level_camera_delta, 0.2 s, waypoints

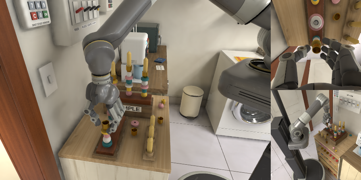R -107 420 502, 0 100 0, 97 0 -23, 36, tips 0 -31 176, 30 28 178, 0 29 178, -30 28 178. Base. Camera 564, 1 48 87, 100 -2 0

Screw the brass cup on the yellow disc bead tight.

R500500500500500500501t500499500i500500500m500501501r500500500 B500500500
